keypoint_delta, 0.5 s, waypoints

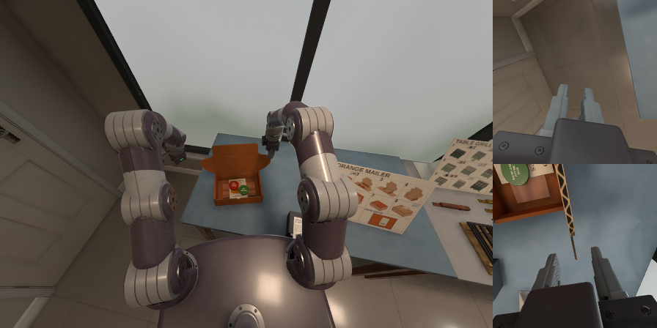R 117 631 551, 0 100 10, -9 -10 99, 43. L -353 642 505, -37 91 20, 66 40 -63, 20. Base. Camera 872, 0 80 60, 100 0 0

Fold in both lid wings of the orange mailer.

R500498500500500502500499502 L566470523546507466578529493 B500500500
